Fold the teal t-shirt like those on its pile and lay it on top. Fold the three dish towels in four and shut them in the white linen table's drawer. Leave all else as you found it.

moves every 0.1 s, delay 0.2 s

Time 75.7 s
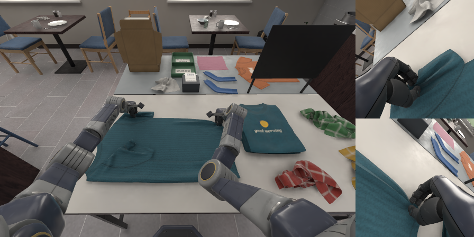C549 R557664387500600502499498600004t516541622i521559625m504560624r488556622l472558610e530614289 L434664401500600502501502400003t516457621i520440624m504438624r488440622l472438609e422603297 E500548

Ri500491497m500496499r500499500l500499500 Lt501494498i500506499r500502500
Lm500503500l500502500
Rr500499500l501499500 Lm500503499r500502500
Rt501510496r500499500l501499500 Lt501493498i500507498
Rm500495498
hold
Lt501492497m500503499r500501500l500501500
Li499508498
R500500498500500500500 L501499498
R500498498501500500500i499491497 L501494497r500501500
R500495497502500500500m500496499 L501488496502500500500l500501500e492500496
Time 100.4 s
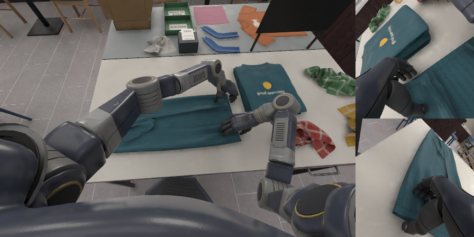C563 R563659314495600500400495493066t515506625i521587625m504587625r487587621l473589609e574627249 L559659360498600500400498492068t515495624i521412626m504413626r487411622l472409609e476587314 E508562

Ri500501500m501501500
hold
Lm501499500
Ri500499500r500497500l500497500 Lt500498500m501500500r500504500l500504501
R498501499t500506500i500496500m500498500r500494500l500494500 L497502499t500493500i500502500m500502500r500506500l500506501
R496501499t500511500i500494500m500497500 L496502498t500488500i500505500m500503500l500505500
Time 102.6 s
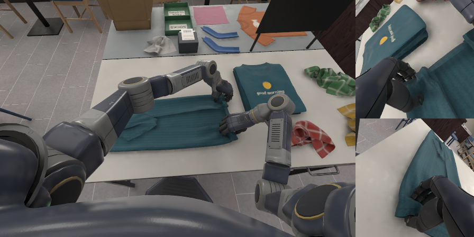C563 R559659314495600500400495493034t515522624i521570625m504571625r487570621l473572609e572628249 L554659360498600500400498492031t515474624i521428626m504428625r487430621l472428610e469589316 E508562

R496502499t501509497i500494499m500498500r500497500l500496500 L496501499i500504499m500503499r500502500l500502500
R496501499t501505499i500495500m500498501r500497500 L496501498t500496499i500503500m500503500r500503500l500502500
R496501499t501505499i500495500m500498501r500497500l500497500 L496501498t500497500l500502500
R496502499i500496499r500497500l500497500 L495500499t500497500i500504500m500502500r500502500l500502500
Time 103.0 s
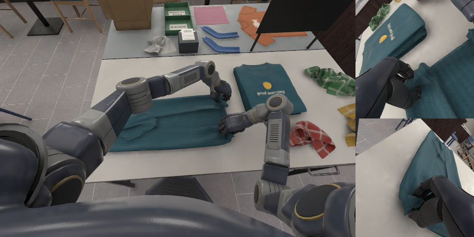C563 R557659314494600500400494493010t516539621i521563624m504565623r487566621l472568609e572628248 L553659360498600500400498492010t516460620i521437623m504433624r487434621l472432610e468590316 E508562

R496502499t501506498i500495499m500498500r500497500l500497500 L495501499t501496500m500502500r500502500l500502500
R496502499t501507498r500497500l500497500 L495501499t501496499i500505499m500503500r500502500l500503500
Lt501495499i500506499m500503500r500503500
Ri499496499m500499500r500498500l500498500 Lm500503500l501503500
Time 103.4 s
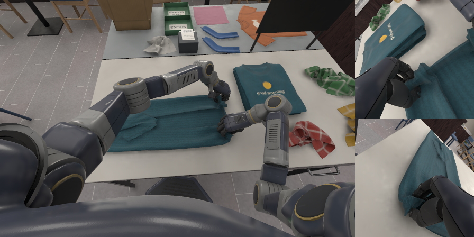C563 R556659314494600500400494493007t516539621i521560624m504562623r487562621l472564609e571628248 L552659360498600500400498492007t516458621i521437624m504435624r487436621l472434610e465591316 E508562

Rt501508497i499495499 Lt501495498m500503499r500503500
Lt501494498i499507498m500503499
Ri500495499r500499500l500499500 Lm500503499l500501500
Rm500499501
Rr500499500 Lr500501500
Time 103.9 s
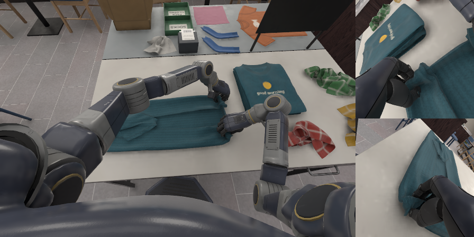C563 R556659314494600500400494493006t515539622i521559624m504561623r487559621l472561609e571628248 L551659360498600500400498492005t516458621i521438624m504438624r487440621l473438610e465591316 E508562

Rt501509497m500498500 Ll500501500
Ri500495499r500499500l500499500
Lt501493498
Rr500498500
Rt501510497i500494498m500498500 Lm500503500r500501500
Li500508498
Lm500503499
Ri499494498r500499500l500499500 Lm500503499r500501500l500501500
Rt502511496 Lt501492497
L498502499r500501500
R499501499 L498501499
R497496499 L496495499500500500500i500508498r500501500
R495488499m500498499 L493488499500500499500e488495505
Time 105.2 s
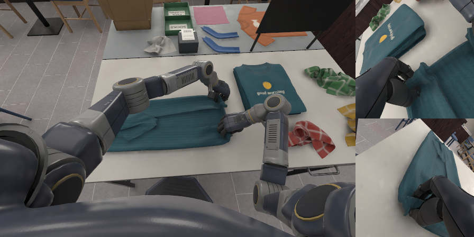C563 R556659314494600500400494493005t515539622i521558624m504560624r487557622l472559609e571628248 L551659360498600500400498492004t516458621i521438625m504439625r487442622l472440610e465591316 E508562

R491478499 L490478499500500498500m500503499e481493507
R488471498m500497499 L488471498500500497500i499508498r500501500l500501500e477493507
R487470498 L486469498500500497500
R486471498 L485470498500500497500
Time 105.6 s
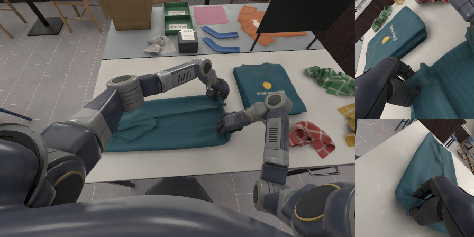C563 R553654313495600500400495493004t515540622i521559624m504560624r487557622l472559609e571628249 L549654359500600500400500492004t516458622i521439625m504439625r487442622l472441610e459589318 E508562

R485472498r500499500e512495509 L485472498500500497500t501491497m500503499r500501500
R484473498e518493509 L484473498500500497500
R483473498500501499500e520491510 L482473498500500497500i500508497
R481473498e520489512 L480473497500500497500m500504499r500501499l500501500
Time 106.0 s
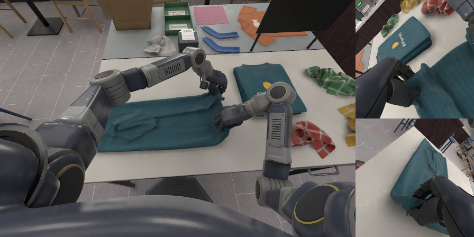C563 R548641313495600500400495493004t515540622i521559624m504560624r487557622l472559609e574626252 L543641359504600500400504492004t515458622i521440625m504440625r487443622l472441610e449587320 E508562

R479474497500501499500e521487514 L479473497500500496500
R478475497500501498500e522485516 L478474497500500496500t501490497
R477476497e522483519 L477476497500501497500r500501500
R476477496500501499500e521481521 L476477497500501497500i499509497
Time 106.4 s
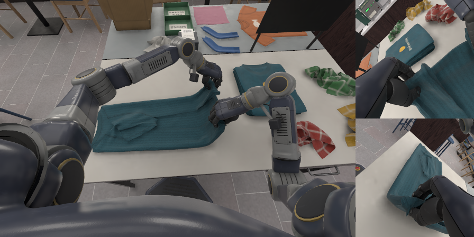C563 R540629312497600500400497494004t515540622i521559624m504560624r487557622l472559609e583622257 L535630358510600501401510492003t515458622i521440625m504440625r487444621l472442610e437585319 E508562

R475479496500502499500e519479522 L475479497500500497500t501490496
R475481497500502499500e511481523 L475481496500500497500m501504498r500501500l500501500
R474483496500501498500e501485524 L474483496500500496500i500510497
R474485496500501498500e495487525 L473485496500500496500
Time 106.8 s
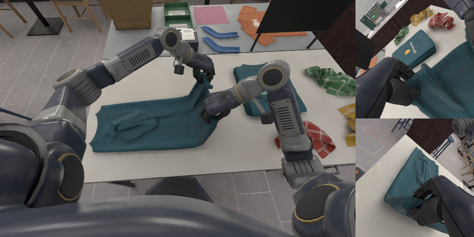C563 R529619311499600500400499496004t515540622i521559624m504560624r487557622l472559609e592613267 L525619357515599501401515493003t515457622i521439625m504440625r487444622l472442610e427584317 E508562

R473486497501501497500 L473485497500500497500
R472486497501501497500 L472486497500500497500
R471486496500502497500 L471487496500500497500e480502487
R471488496500502497500 L471488496500500497500e480501486
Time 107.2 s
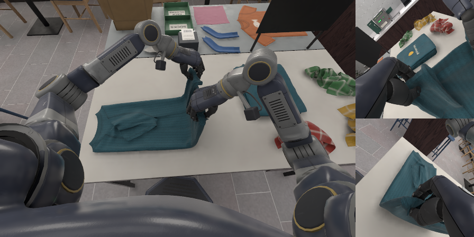C563 R518612310504600500400504497004t515540622i521559624m504560624r487557622l472559609e591606278 L514612356520598502402520493003t516457622i521439625m504440625r487444622l472443609e417586312 E508562

R470489496500501497500 L470488496500500497500e482503485
R469490496500501497500 L469490496500500497500e483505484
R468491496500501497500 L468491496500501497500e484505484
R469492496500502497500 L469492496500500496500e485505484
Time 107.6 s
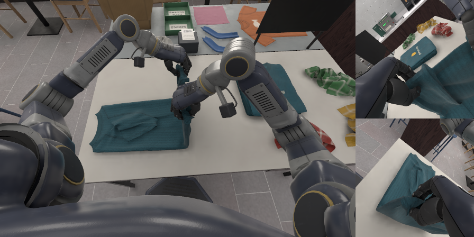C563 R505607308509600500400509499004t515540622i521559624m504560624r487557622l472559609e584600290 L501607354525597502404525493003t516457622i521439625m504440625r487444622l472443609e408587305 E508562

R474494497501501498500 L475494496500500497500
R482496497501501499500 L482496497
R492498498 L491498498
R499500499500500500500 L499500499500500500500
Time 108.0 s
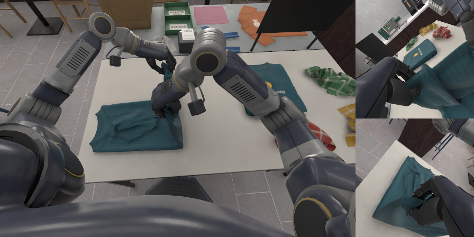C563 R492603307513599500401513501004t515540622i521559624m504560624r487557622l472559609e574593300 L488604353530595502405530493003t516457622i521439625m504440625r487444622l472443609e402589297 E508562

L502500499
hold
hold
hold
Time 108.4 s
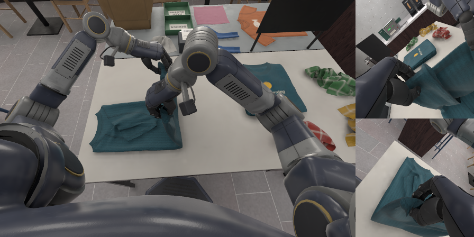C563 R490603307514599500401514502004t515540622i521559624m504560624r487557622l472559609e571592301 L485603353531595502405531493003t516457622i521439625m504440625r487444622l472443609e401590296 E508562

R501499498
R502500498 L502499499
R502500498
hold
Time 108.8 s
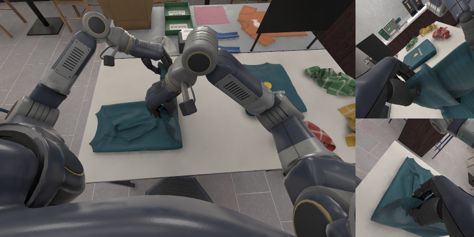C563 R490603307514599500401514501004t515540622i521559624m504560624r487557622l472559609e571592301 L485603353531595502405531493003t516457622i521439625m504440625r487444622l472443609e401590296 E508562

hold
hold
hold
hold
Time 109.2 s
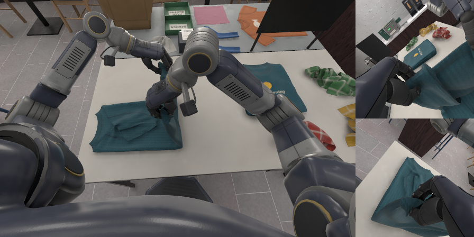C563 R490603307514599500401514501004t515540622i521559624m504560624r487557622l472559609e572592301 L486603353531595502405531493003t516457622i521439625m504440625r487444622l472443609e401590296 E508562

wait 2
R493500498500500499500 L494500498500500499500
R485502497 L486502497500500498500
R477504496500499498500 L476504496500499497500
R471506496500499497500 L470506495500499497500e490508480
R468507496501499497500 L469507495501499497500e491507480
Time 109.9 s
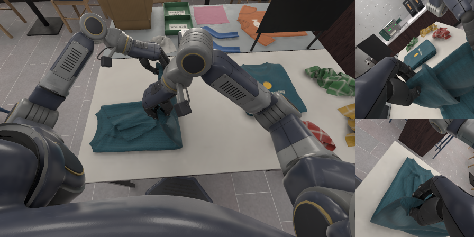C563 R487604306515599500401515501004t515540622i521559624m504560624r487557622l472559609e568591302 L482604352532595502406532493003t516457622i521439625m504440625r487444622l472443609e400591294 E508562

R469509496501499498500 L470508495501499497500e494509481
R471510496500499498500 L471510496500499497500e496510482
R472510496500499497500 L471511496500499497500e496508483
R472511496 L472511496500499497500
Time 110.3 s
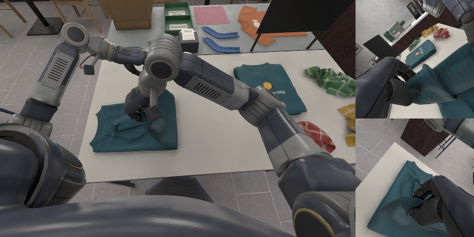C563 R475607305519598500402519500004t515540622i521559624m504560624r487557622l472559609e557588305 L471607351536593504407536492003t516457622i521439625m504440625r487444622l472443609e396596285 E508562

R472512496500499498500 L472512495500499497500
R473513496500499497500 L473513496500499497500
R474514496 L474514496500499497500
R474516496501500498500 L474516496500499498500
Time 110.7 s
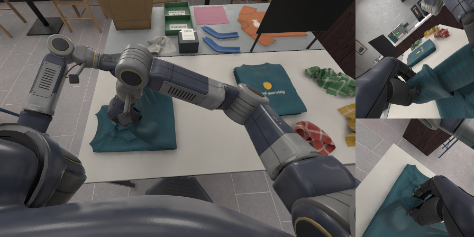C563 R461613304524597500403524498004t515540622i521559624m504560624r487557622l472559609e545586305 L457613349541591505410542490003t516457622i521439625m504440625r487444622l472443609e395600277 E508562

R475518495501500497500e475495496 L475518496501499498500e499503489
R475519496501499498500 L475519496501498498500
R475521496500499498500 L476521495500498498500
R477522496500499498500 L477522496500498498500
